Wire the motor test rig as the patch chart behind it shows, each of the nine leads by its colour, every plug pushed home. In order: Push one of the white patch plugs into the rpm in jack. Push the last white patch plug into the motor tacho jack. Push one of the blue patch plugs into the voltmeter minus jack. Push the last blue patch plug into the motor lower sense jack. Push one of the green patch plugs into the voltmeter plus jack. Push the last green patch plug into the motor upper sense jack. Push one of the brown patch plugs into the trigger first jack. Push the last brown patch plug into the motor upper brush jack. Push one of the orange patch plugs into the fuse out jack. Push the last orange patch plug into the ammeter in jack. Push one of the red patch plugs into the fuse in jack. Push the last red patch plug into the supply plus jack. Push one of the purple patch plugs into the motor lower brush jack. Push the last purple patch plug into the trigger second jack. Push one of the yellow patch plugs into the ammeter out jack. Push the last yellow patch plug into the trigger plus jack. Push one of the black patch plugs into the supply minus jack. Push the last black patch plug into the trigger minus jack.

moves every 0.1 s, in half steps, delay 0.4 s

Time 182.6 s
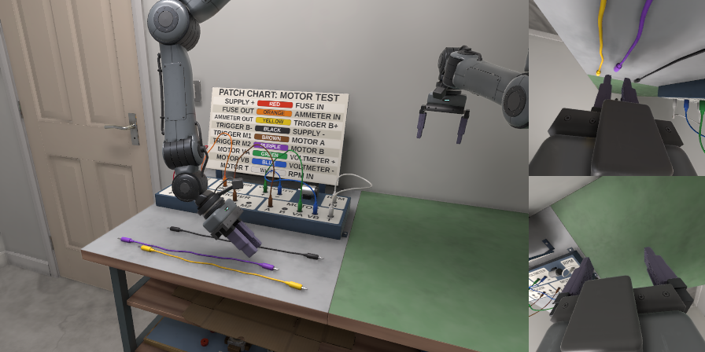C520 R626559497498600502586502449094e622518407 L494610429571567478530500595021e448486465

L500510500
L500506500
hold
hold
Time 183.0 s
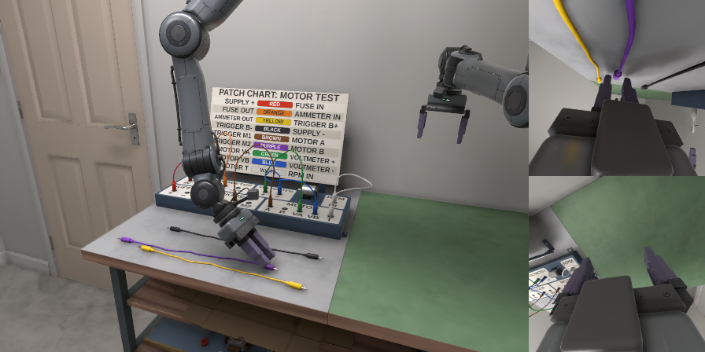C520 R626559497498600502586502449094e622518407 L502617427567567469542500591021e454493464

L500500500500500500479
hold
hold
hold
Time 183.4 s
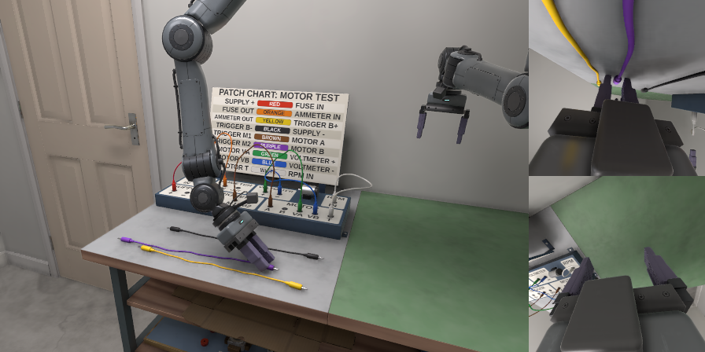C520 R626559497498600502586502449094e622518407 L502619427568567469542500591021e455494464

hold
hold
hold
hold
L501482502
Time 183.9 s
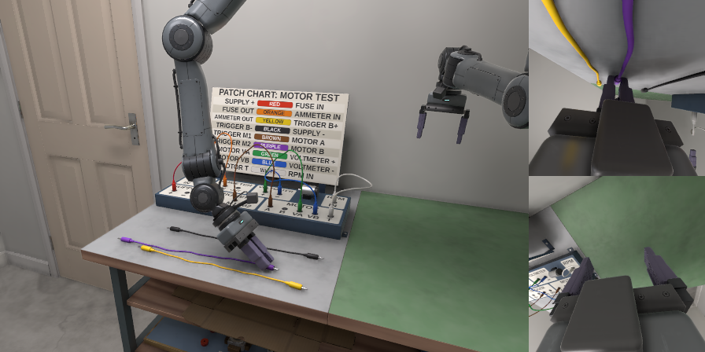C520 R626559497498600502586502449094e622518407 L502619427568567469542500591011e455494464

L501462504502504503500
L498450511507514513500
L503442515512524523500
L506442523517532527500
L507448527521534529500
L508458531525536529500
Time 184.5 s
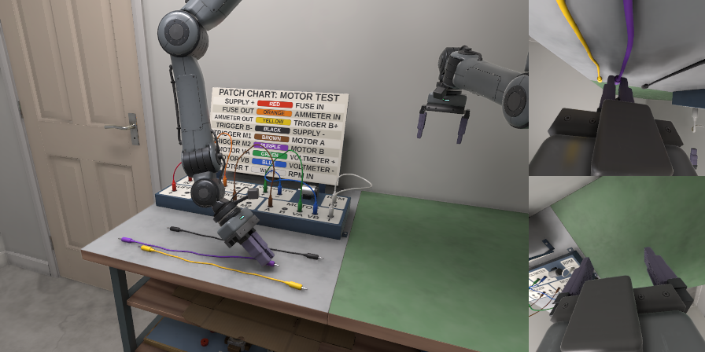C520 R626559497498600502586502449094e622518407 L502615427566568469543500590010e451491465

L509464533527536527500
L507470537527536525500e500492524
L506474540529536523500e503502515
L507480541532536521500e504508499
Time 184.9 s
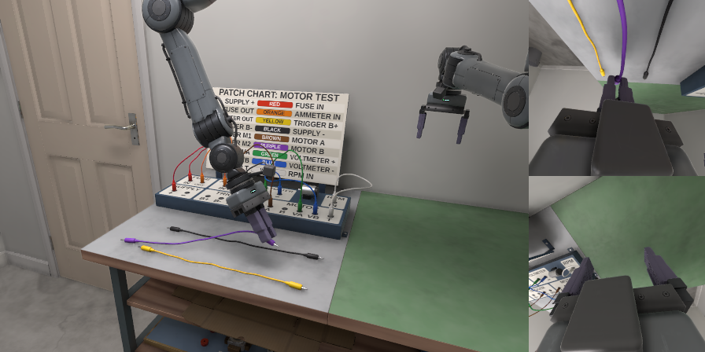C520 R626559497498600502586502449094e622518407 L503603432544583466562500578010e442478475

L507484541534536520500
L509486543534536517500
L508490546536536516500
L508494549538536512500
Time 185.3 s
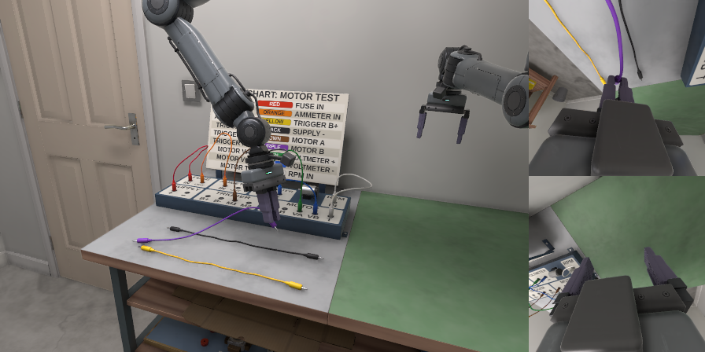C520 R626559497498600502586502449094e622518407 L505595440518596477582499558010e441475481

L508496549539536509500
L508500553540538508500
L510504555541538505500
L510506559541536503500
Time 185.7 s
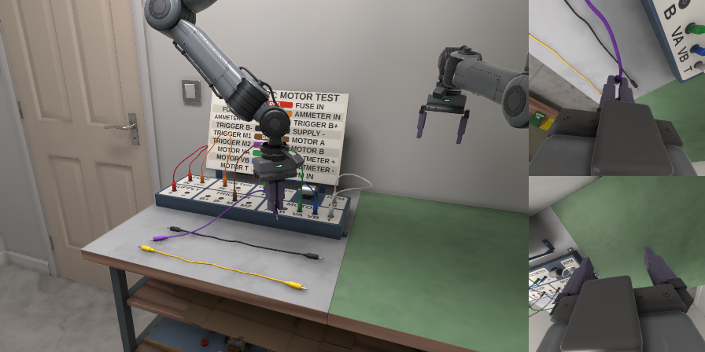C520 R626559497498600502586502449094e622518407 L506592450501600499595499533011e443480477

L511508561540536498500
L515514563541538495500e518522502
L516522564539536492500e520522510
L518528563533532491500
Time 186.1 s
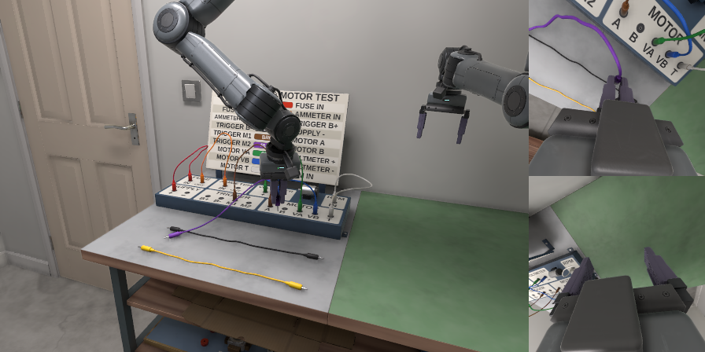C520 R626559497498600501586502449094e622518407 L508591461499596528600499505011e449488471

L516530557524524493500
L514528547514514495500
L510522532
L506512515
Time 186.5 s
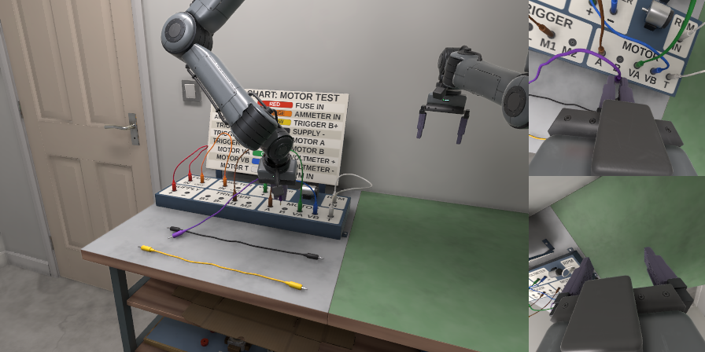C520 R626559497498600501586502449094e622519407 L511595475513583554597499477011e454493471

hold
L500500500
hold
L500502500
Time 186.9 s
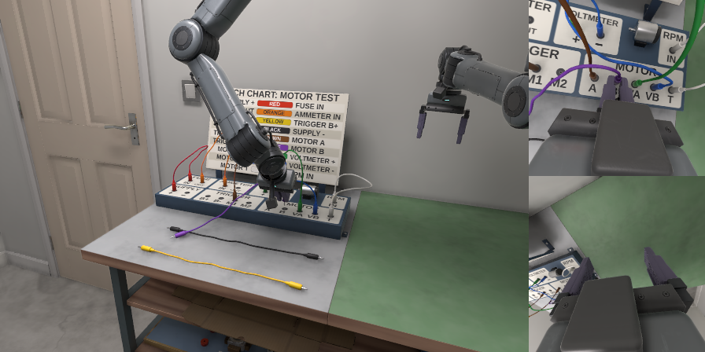C520 R626559497498600502586502449094e622518407 L514601485523575561594500465011e457496473

L500506500
L500510500503500500500
L500510500
L499510498
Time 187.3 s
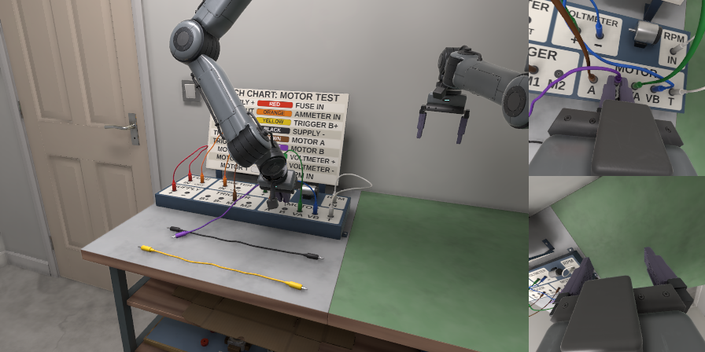C520 R626559497498600502586502449094e622518407 L515601485523576561594499465011e457496474

L498510501
L500510500
hold
hold
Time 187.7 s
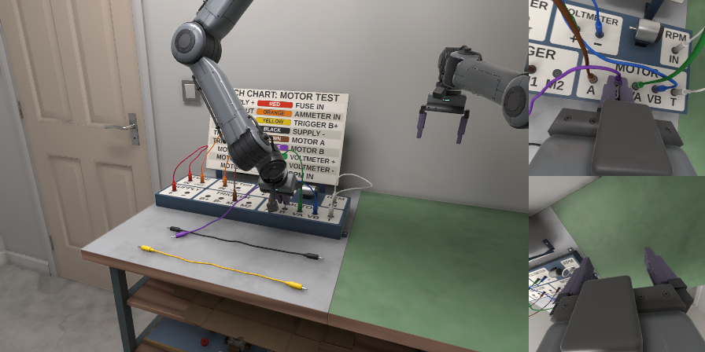C520 R626559497498600501586502449094e622518407 L515603485523575562594500465010e458498472

hold
L500510497
L500516497498500501500
L499520496497500502500
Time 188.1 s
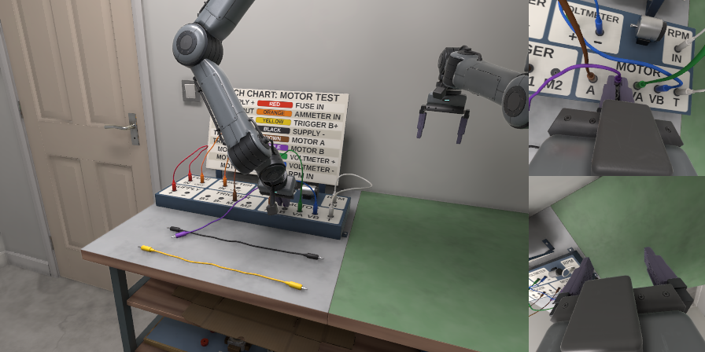C520 R626559497498600502586502449094e622518407 L514605486523575562594500465010e459498472

L499524496494500502500
L501520494
L501520494493502505500
hold
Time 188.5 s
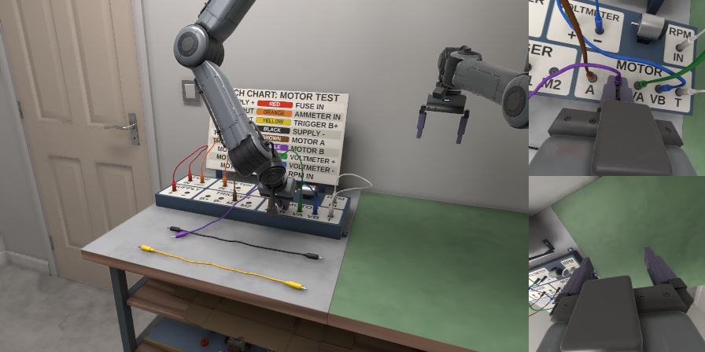C520 R626559497498600502586502449094e622518407 L514606485523575563594500465010e460499471

L501520494492502503500
hold
hold
L500510497496500501500
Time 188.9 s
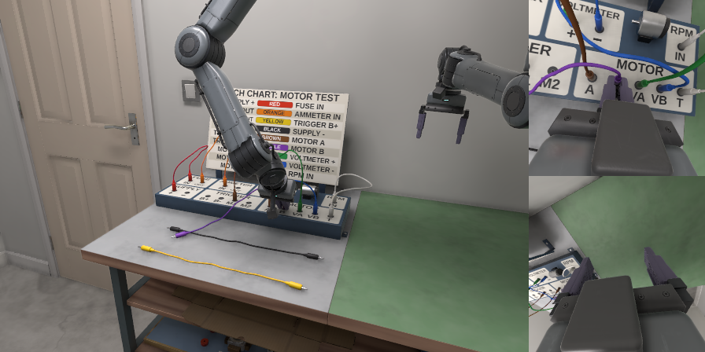C520 R626559497498600502586502449094e622518407 L514607485523574563594500465010e461500470

L500500500498500501500
L498498501500500500500
hold
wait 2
L498498501500500500512
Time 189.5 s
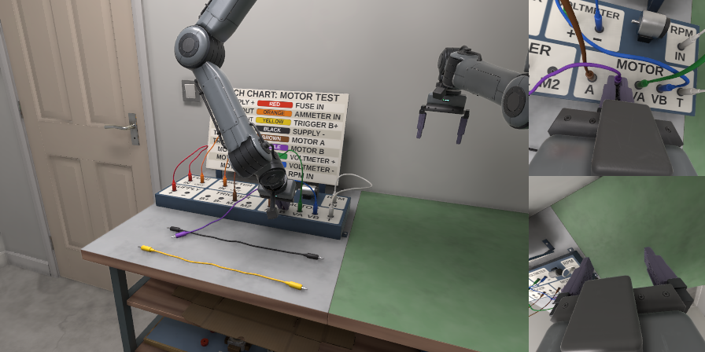C520 R626559497498600502586502449094e622519407 L514607485523575562594500465010e460499471

hold
hold
hold
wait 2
L499496491
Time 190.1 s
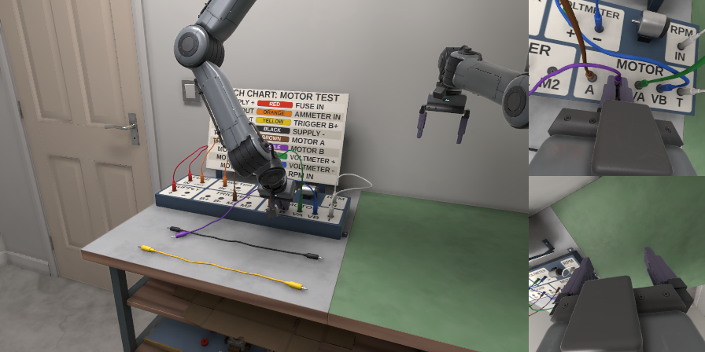C520 R626559497498600502586502449094e622518407 L514607485523575562594500465010e460499471

L493486476
L480476455500506500500e488488494
L466466436500516500500e476478490
L452462429495522503500e457460489
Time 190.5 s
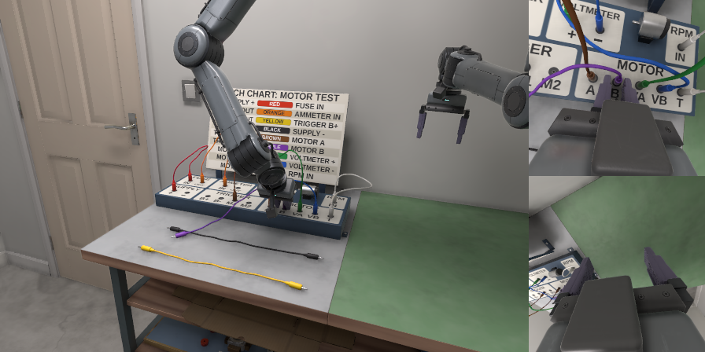C520 R626559497498600502586502449094e622518407 L514607486523575562594500465022e460499471

L442466429484526509500e447446511
L438476444473526514500
L438484461466524522500
L440490471464522526500
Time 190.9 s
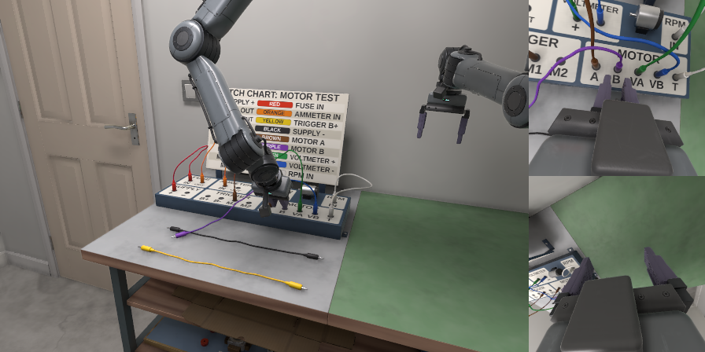C520 R626559497498600502586502449094e622518407 L510601477527575561592500460022e457496469

L440492479463522527500
L439496487462520530500
L438500493464520533500
L438504495466520534500
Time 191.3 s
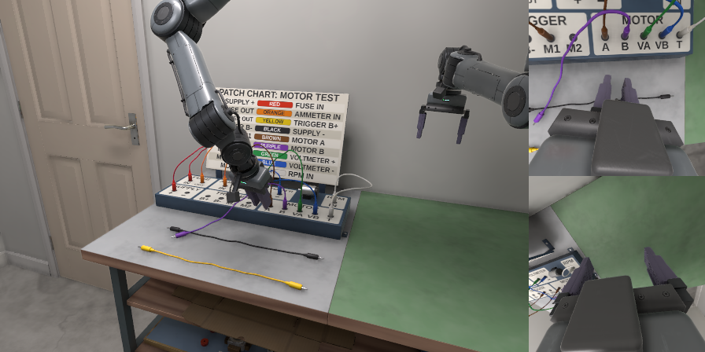C520 R626559497498600502586502449094e622518407 L497596464528587540582500443022e445483477

L436506499466518534500
L435508505467516536500
L435510509469518539500
L435514512469518539500
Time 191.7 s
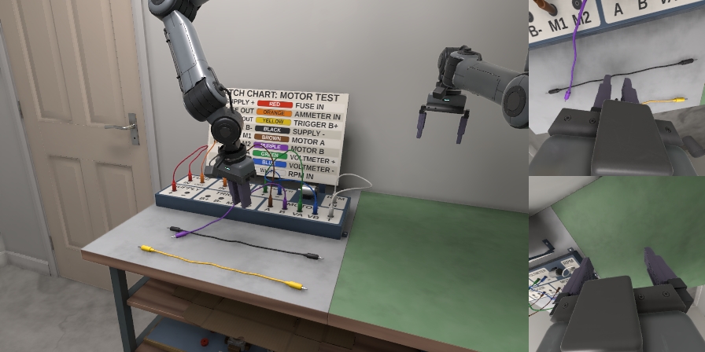C520 R626559497498600502586502449094e622518407 L483594460511599511572500431022e441471492

L436520516472516540500
L437526518473516541500
L441530517474516543500
L450534519476514542500
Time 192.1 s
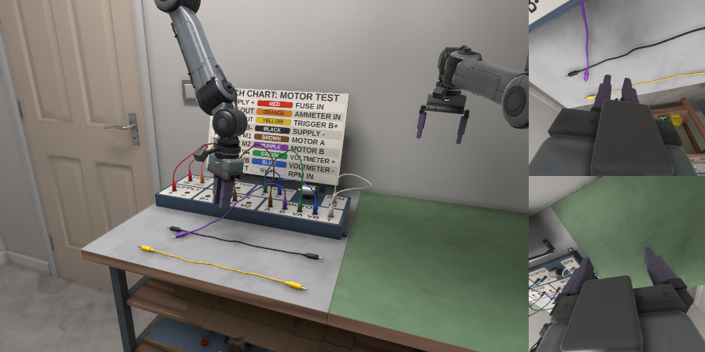C520 R626559497498600502586502449094e622518407 L469596460483598487562500421022e443466502

L461540518481512538500
L475540513485508530500e568578488
L487534507491502519500e554554493
L496524505497500510500
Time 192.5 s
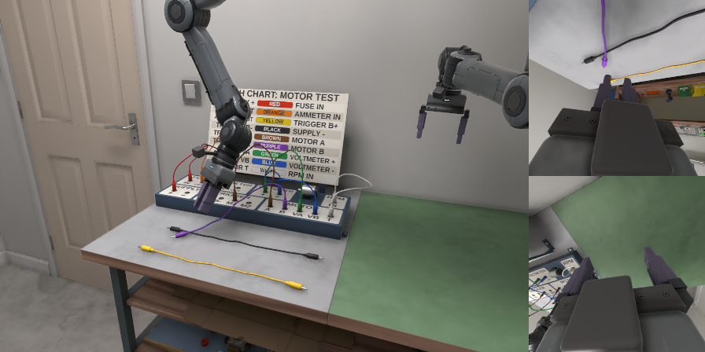C520 R626559497499600502586502449094e622518407 L454601463453584472551500414022e449478502

L498512501
L502504499
hold
hold
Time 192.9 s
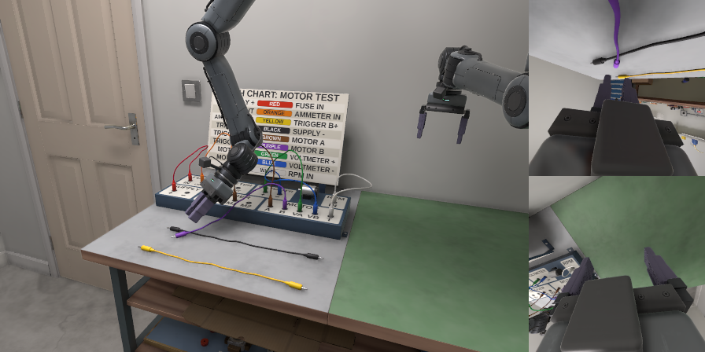C520 R626559497499600502586502449094e622518407 L448609466435568466546500411022e462494499

L475520489500498500500
L450536479500496500500
L461534483500496500500
L490526497
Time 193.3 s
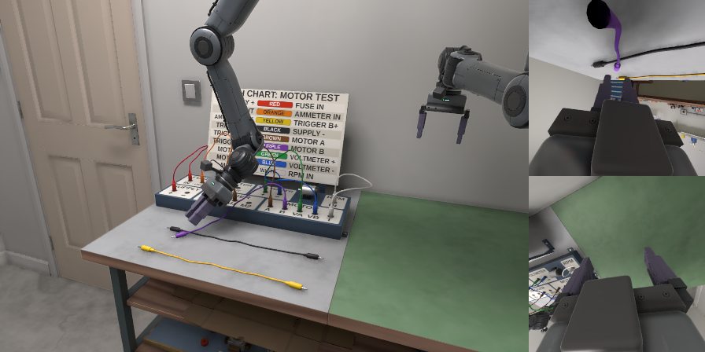C520 R626559497498600502586502449094e622518407 L448610466434567466546500411022e464495499

L504518502
L500510500
hold
hold
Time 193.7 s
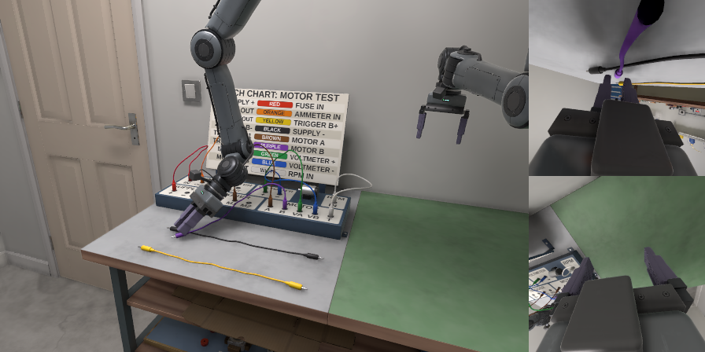C520 R626559497498600501586502449094e622518407 L441617463434567464548500412022e465498496

L501500502500500500478
hold
hold
hold
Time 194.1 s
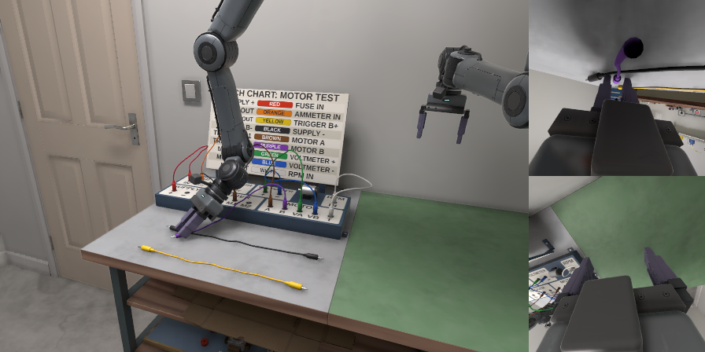C520 R626559497498600502586502449094e622518407 L441618463434567464548500412022e467499495

hold
hold
hold
hold
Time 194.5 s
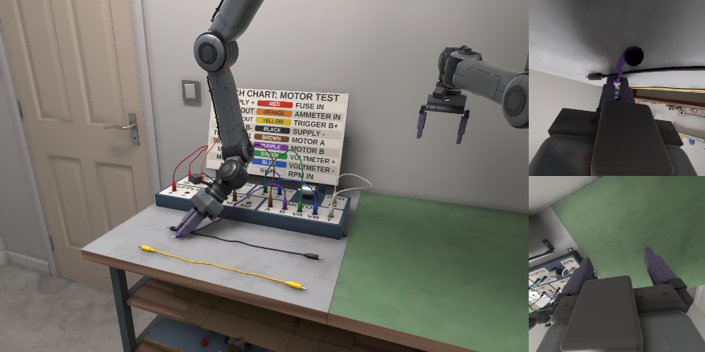C520 R626559497498600502586502449094e622518407 L441618463434567464548500412011e467499495

L500482500502500499500
L503462500502498496500
L508446504507492485500
L516436506516486474500
L524436510523480467500
L535442512525478463500
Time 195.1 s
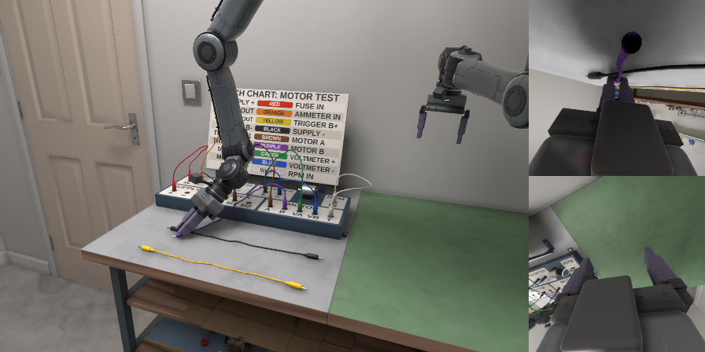C520 R626559497498600501586502449094e622518407 L441617463435567465548500412011e465498496

L545454515527478461500
L547462518529478462500
L548470520530478464500
L550476521533478464500
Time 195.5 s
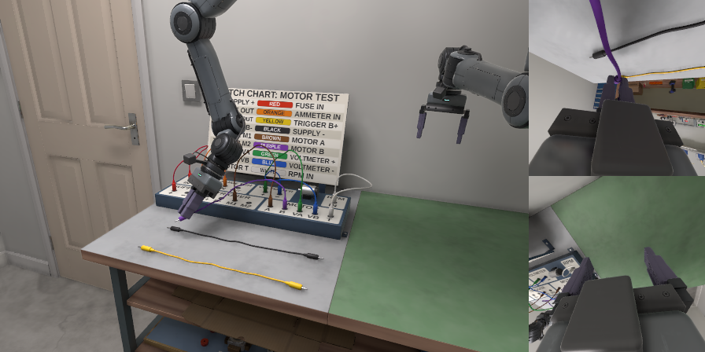C520 R626559497498600502586502449094e622518407 L445604465450581468556501417011e450479501

L552482524536478464500
L550486528536478467500
L549492531538478470500
L552496532541478471500
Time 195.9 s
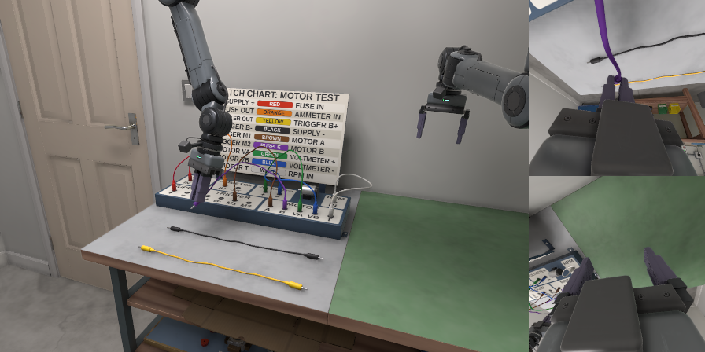C520 R626559497498600502586502449094e622518407 L454595468479596481569501428011e441460505

L553502533542478473500
L552508539541478475500
L554514545544478479500
L552520549545480480500e520580434
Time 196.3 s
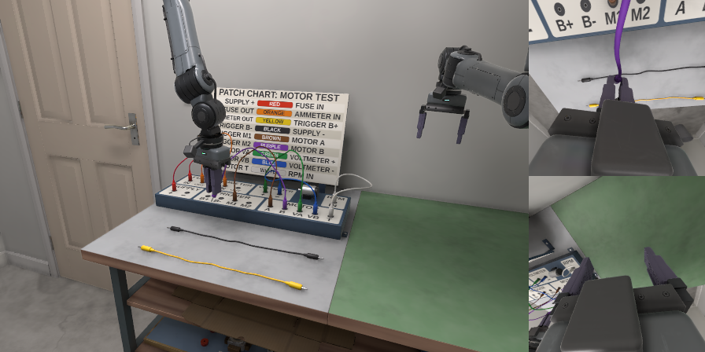C520 R626559497498600502586502449094e622518407 L466592475504600506581500441011e439457503

L549530551537482483500
L543534553531486488500
L529530543518492494500
L515524528
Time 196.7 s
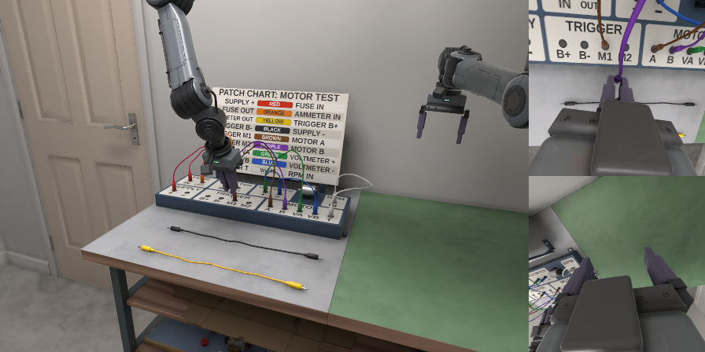C520 R626559497498600502586502449094e622518407 L477593483518591538589501455011e439468491

L504514517
hold
hold
hold
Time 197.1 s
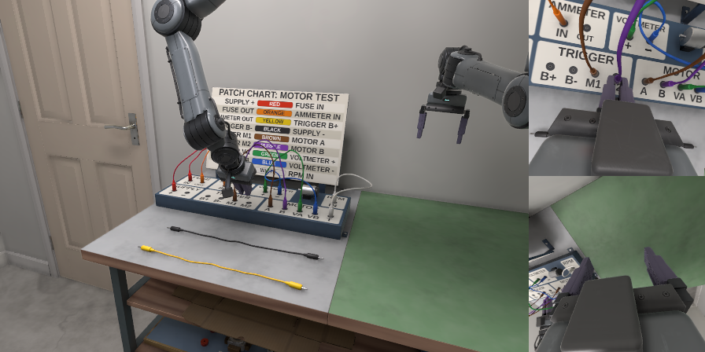C520 R626559497499600501586502449094e622518407 L486600493521578559594501465011e445482481

L500506500502500499500
L502510499
L502510499
L500510500
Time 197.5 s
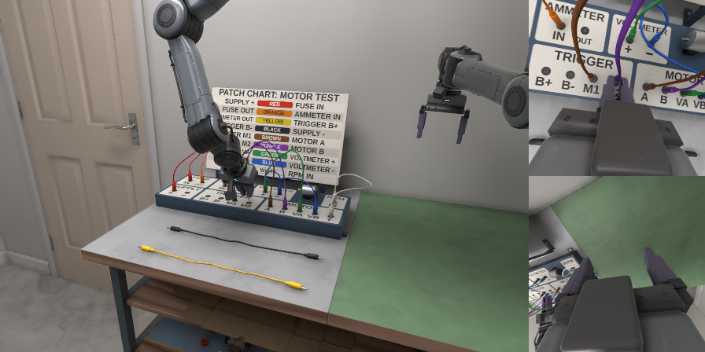C520 R626559497498600502586502449094e622518407 L487601496521578559594501465011e446484481

L500510500
L500510497
hold
L499504498
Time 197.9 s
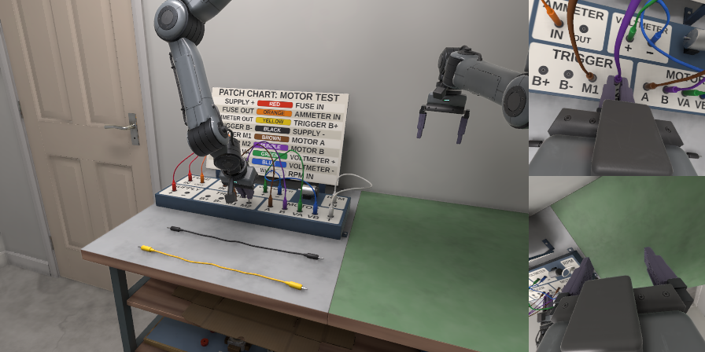C520 R626559497498600501586502449094e622518407 L487603495522577560594501465011e447485480

hold
hold
L500510497
L502518496496500501500
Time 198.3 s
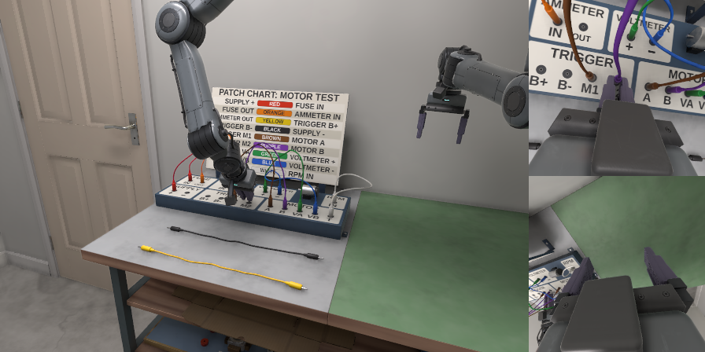C520 R626559497498600502586502449094e622518407 L487605495522577560594501465011e448486479

L501522494
L503526493494500502500
L503524493
L503522490
L503522490492502503500
